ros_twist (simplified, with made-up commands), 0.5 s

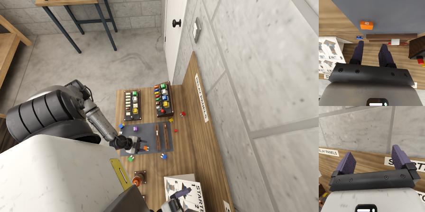R 196 -156 393, 92 -11 38, -19 -97 17, 94. L 137 149 68, 56 -43 -71, 68 72 10, 41. Base. Head 56 69. Camera 191 46 906, 20 30 -93, 83 -56 0

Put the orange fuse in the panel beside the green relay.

right_twist: {linear: {x: 0.000, y: 0.000, z: 0.000}, angular: {x: 0.00, y: 0.00, z: 0.00}}
right_gripper: {position: 0.094}
left_twist: {linear: {x: -0.007, y: -0.021, z: -0.057}, angular: {x: -0.12, y: 0.08, z: 0.05}}
left_gripper: {position: 0.041}
cmd_vel: {linear: {x: 0.000, y: 0.000}, angular: {z: 0.000}}
head: {pan: 0.00, tilt: 0.00}
